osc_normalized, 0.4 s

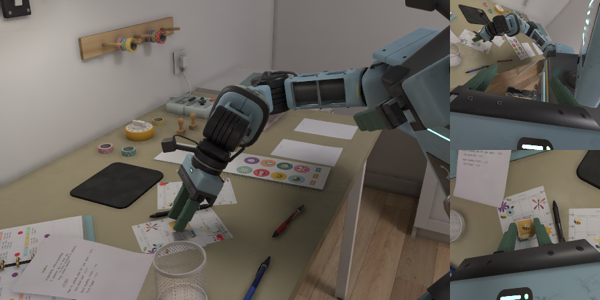R 592 -259 33, 50 3 -86, 4 -100 0, 36. L 388 92 380, -18 -87 -45, -91 -2 41, 110. Camera 718 470 527, -27 -87 -42, -95 30 0

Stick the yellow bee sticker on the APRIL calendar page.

[-0.009, 0.005, -0.017, 0.000, 0.000, 0.000, 0.41, 0.000, 0.000, 0.000, 0.000, 0.000, 0.000, -1.00]
